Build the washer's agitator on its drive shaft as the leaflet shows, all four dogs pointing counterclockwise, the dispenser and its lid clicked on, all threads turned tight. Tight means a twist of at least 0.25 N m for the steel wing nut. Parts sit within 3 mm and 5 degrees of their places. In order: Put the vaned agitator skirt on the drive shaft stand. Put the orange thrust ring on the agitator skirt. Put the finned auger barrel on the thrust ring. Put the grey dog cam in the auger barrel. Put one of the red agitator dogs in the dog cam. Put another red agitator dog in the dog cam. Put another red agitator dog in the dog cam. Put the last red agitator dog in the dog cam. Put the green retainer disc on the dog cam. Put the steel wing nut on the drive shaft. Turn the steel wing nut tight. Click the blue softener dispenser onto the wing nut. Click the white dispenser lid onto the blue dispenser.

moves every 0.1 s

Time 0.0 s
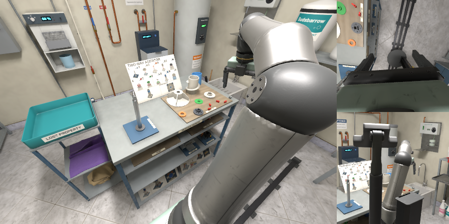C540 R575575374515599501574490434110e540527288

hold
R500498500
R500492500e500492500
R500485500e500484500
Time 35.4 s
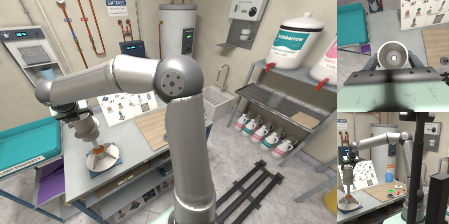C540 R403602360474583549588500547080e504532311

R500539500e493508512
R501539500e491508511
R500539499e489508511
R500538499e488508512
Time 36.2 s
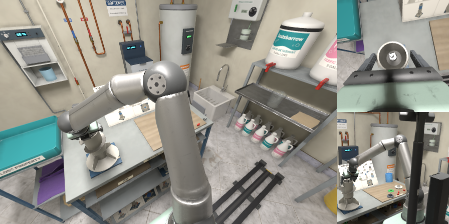C540 R402628360474583549588500547098e497537319

R500500500
hold
hold
R500485501500501500500
R502470503500503500500
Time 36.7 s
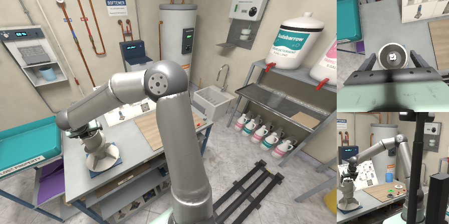C540 R403624361474583550589500546098e498537318

R512466513500508500500
R522471526499513499500
R531482533499515499500
R537493534499515500460e514498500
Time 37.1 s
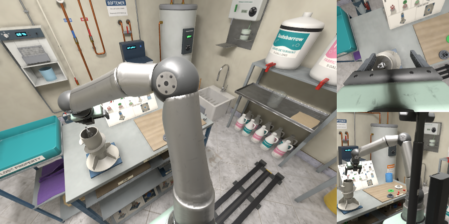C540 R414613372485584553596500528098e503533314

R541501533499515500460
R543507531499515500460
R544510527499515500482
R545513525499515499500
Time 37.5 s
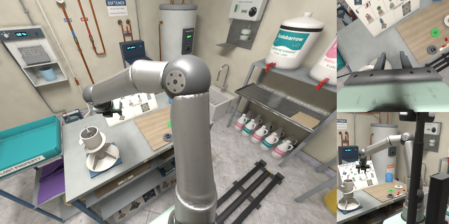C540 R431616384495585553600501508040e508533314

R546515522499515499500
R546517519499515500500
R546519517500515500500e510501504
R546522515500516500500
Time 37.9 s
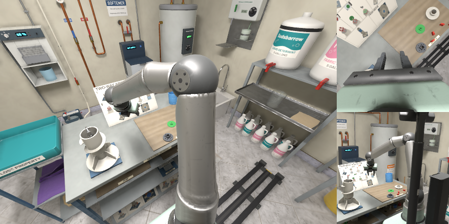C540 R454625393509585551598500481040e512533315

R546523512499516500500
R545524509499515500500
R544527508499515500500
R544529506499515500500
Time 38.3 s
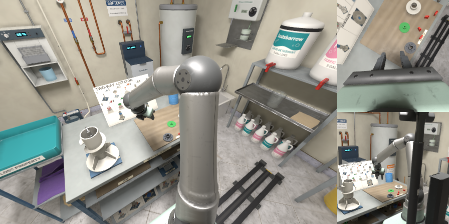C540 R474636397521586546591500458040e515534318

R542531504499515500500
R539533502499515500500e508510516
R536537500499515500500
R534539499499515501500
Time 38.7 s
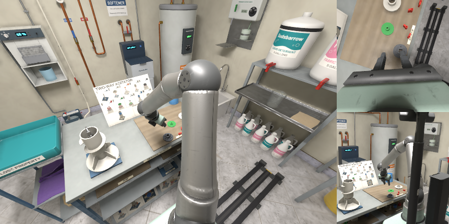C540 R492652398531587539579500438040e518539325

R526539498500514501500
R519538498500512500500
R510531498499509500500
R505522499499507500500
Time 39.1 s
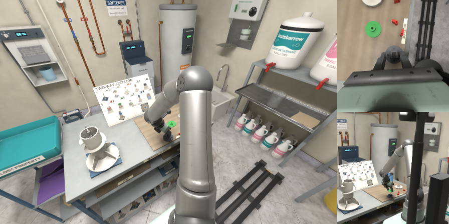C540 R499667397536588532567500426040e518546334

R502512499500504500500
hold
hold
hold
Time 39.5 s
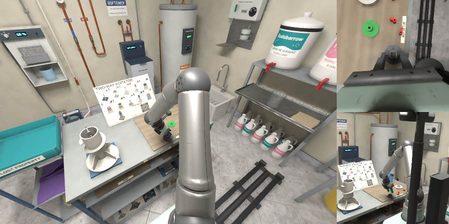C540 R499669397537587532565500424040e517548336

R500509500500499500500e502506506
R500518500e500511511
R500517500500499500500e498510510
R499510500
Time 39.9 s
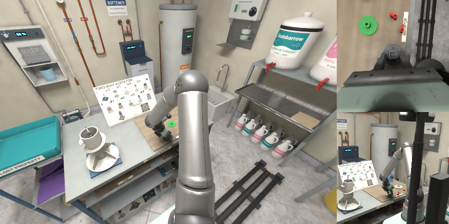C540 R499675397536587532566500425040e517551340

R500505499
hold
hold
R500500500500500500460
hold
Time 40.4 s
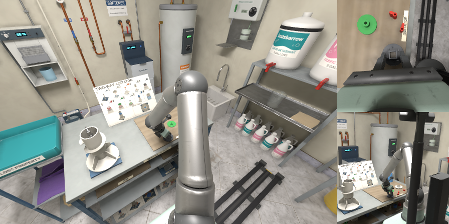C540 R499676397536587532566500425040e517552340

hold
hold
hold
hold
R496484500500496500500
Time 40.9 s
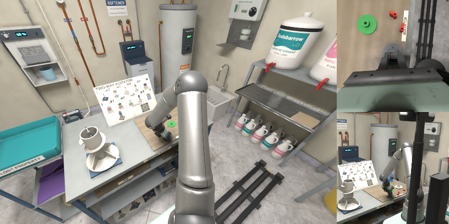C540 R499675396536587532567500426023e517552340

R491467498500491500500
R482458493500487500500
R473457490500484500500
R466459487500482500500
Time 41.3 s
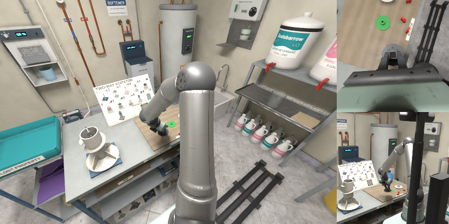C540 R490657393528587540582500442023e517541328

R463461486500482500500e499481471
R461464486500482500500e499484474
R460465485500482500500e497486475
R457466484500482500500
